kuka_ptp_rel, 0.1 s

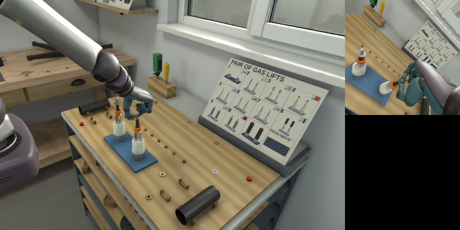R joints 54 12 33 124 38 16 -63, 458 -101 205, -1 0 -100, 100 8 -1, 7, tips 18 31 107, 18 62 108, 7 44 67, -10 42 59, -21 41 54. Torso joints 718. Base. Camera 101 -680 629, 57 64 -52, 77 -64 5

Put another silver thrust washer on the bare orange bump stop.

PTP_REL {A1 0.13, A2 0.42, A3 0.26, A4 0.16, A5 0.28, A6 -0.55, A7 -0.43}
GRIP(4.1)
